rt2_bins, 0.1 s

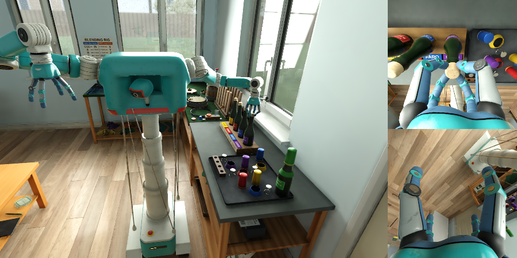R 367 -320 547, 0 0 -100, 0 100 0, 126, tips 0 -73 123, 72 0 123, 0 72 123, -72 0 123. L -55 660 271, -1 1 -100, 70 71 0, 21, tips 0 19 121, 18 0 120, 0 -16 120, -16 0 120. Base. Camera 1176 82 793, -89 14 -44, 14 99 2

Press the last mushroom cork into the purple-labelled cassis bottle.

0 128 128 128 128 128 128 0 128 128 128 128 128 128 128 128 128 128 128 128 128 128 133 128 128 128 240 128 136 132 139 127 135 128 118 135 117 127 135 128 128 128
